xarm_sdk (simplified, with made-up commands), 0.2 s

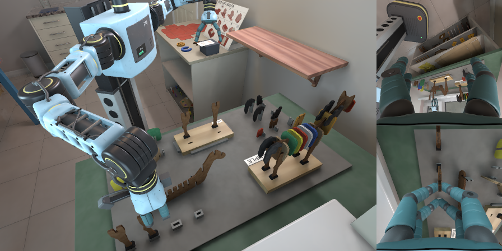R 417 -608 956, 0 0 -100, -65 76 0, 0, tips 19 -6 130, 19 8 130, -19 4 131, -19 -5 130. L 341 303 1036, 6 -42 -91, 99 14 0, 112, tips 19 66 131, 19 -66 131, -19 -66 131, -19 66 131. Base. Camera 583 -768 1419, -26 68 -68, 95 29 -7
right.set_servo_cartesian([416.8, -608.0, 955.6, 179.8, 0.0, -139.4])
right.set_gripper_position(0)
right.move_thumb(18.6, -6.0, 129.6)
right.move_index(18.6, 8.5, 130.5)
right.move_middle(-18.6, 3.6, 130.5)
right.move_ring(-18.6, -5.4, 129.9)
left.set_servo_cartesian([340.6, 302.6, 1035.8, -180.0, 24.9, 98.1])
left.set_gripper_position(850)
left.move_thumb(18.6, 66.0, 131.1)
left.move_index(18.6, -66.1, 131.0)
left.move_middle(-18.6, -66.1, 131.0)
left.move_ring(-18.6, 66.0, 131.1)
base.move(0.0, 0.0, 0.0)

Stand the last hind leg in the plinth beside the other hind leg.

right.set_servo_cartesian([416.9, -607.6, 973.8, 179.9, 0.0, -139.3])
right.move_thumb(18.6, 22.5, 109.1)
right.move_index(18.6, -34.8, 92.6)
right.move_middle(-18.6, -37.2, 91.6)
right.move_ring(-18.6, 34.2, 94.1)
left.set_servo_cartesian([340.6, 302.7, 1035.8, -180.0, 24.9, 98.1])
